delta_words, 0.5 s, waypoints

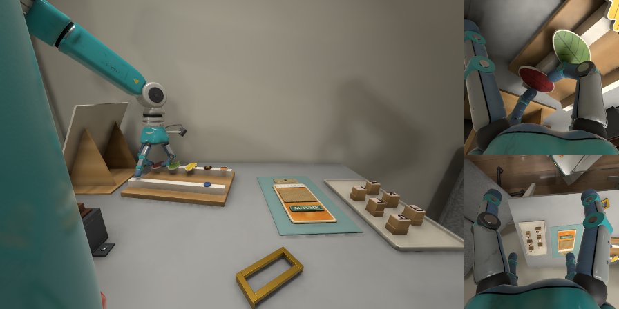R 279 -12 104, 0 100 0, -65 0 76, 126, tips 0 -73 123, 72 0 123, 0 72 123, -72 0 123. L -236 213 499, -1 99 -10, 99 0 -15, 25, tips 0 20 110, 92 0 112, 0 -19 110, -90 0 113. Head 49 19. Camera 1045, 0 33 95, 100 0 0

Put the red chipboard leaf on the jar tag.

R right 0 tipaway 0 L up 12 tipaway 0 close 15t500494497i492500505m500510495r509500505
